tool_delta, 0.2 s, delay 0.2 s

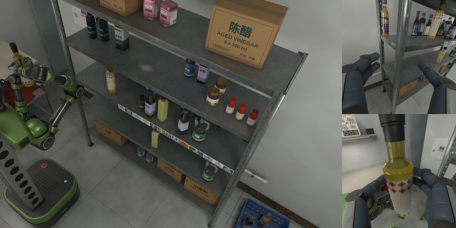R -818 1049 1295, -51 21 83, 85 0 53, 51, tips 0 -34 144, 12 35 146, -12 33 146. L -860 1465 1618, 90 9 42, 42 0 -91, 82, tips 0 50 145, 12 -49 147, -12 -49 147. Base. Camera 2442, 6 74 67, 100 -8 0

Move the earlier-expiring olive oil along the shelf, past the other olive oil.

R481530505493501502485t500538486i500466489m500467488 L500500500500500500499t500500500i500500500m500499500 B500500500
